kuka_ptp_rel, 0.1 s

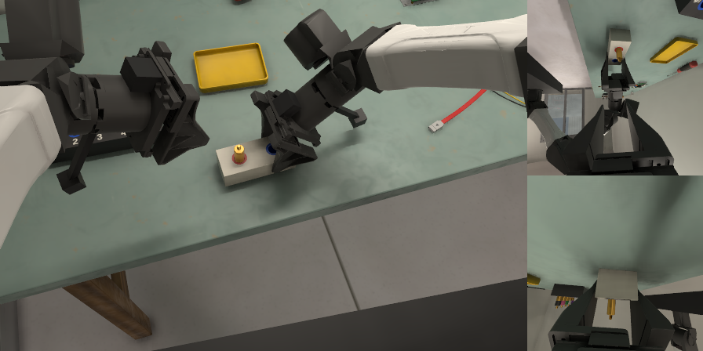R joints 33 46 85 26 48 -57, 435 43 16, -11 72 -68, -99 -15 1, 50. L joints 5 -4 118 33 39 -49, 388 159 191, 27 -80 -53, 94 33 -1, 38. Camera 62 143 668, 46 -11 -88, -19 -98 2

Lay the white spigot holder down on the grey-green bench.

R: PTP_REL {A1 0.00, A2 0.00, A3 0.06, A4 -0.54, A5 -0.15, A6 0.00}
R: GRIP(74.9)
L: GRIP(37.6)
